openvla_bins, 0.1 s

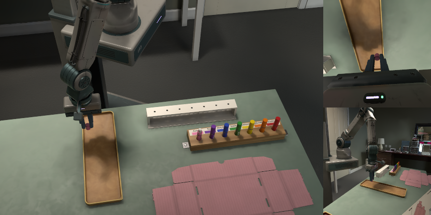R -247 55 1289, 0 65 76, -99 11 -10, 15. Base. Camera 1091, 0 -65 -76

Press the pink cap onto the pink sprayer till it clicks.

145 124 121 128 128 128 0 128 128 128
